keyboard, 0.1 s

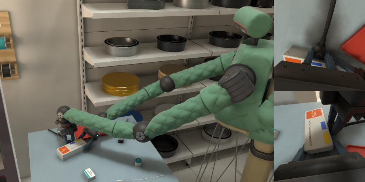R -292 1070 1331, -57 63 -53, -68 0 73, 76. L -365 1065 1337, 14 98 -15, 73 0 69, 34. Camera 1094, 2 45 89, 100 -5 0

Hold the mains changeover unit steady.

R> x10 L> s1 z15
